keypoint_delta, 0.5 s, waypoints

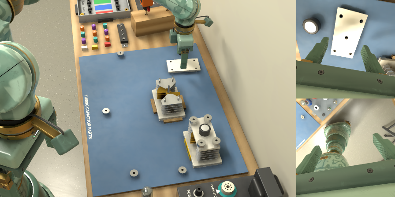R -178 556 362, 0 100 0, -30 0 -95, 110. L 116 949 1078, 0 100 0, 9 0 -100, 70. Base. Camera 1864, 0 73 68, 100 0 0

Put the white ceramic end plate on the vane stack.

R500500500 L500530499499500500500500501 B500500500
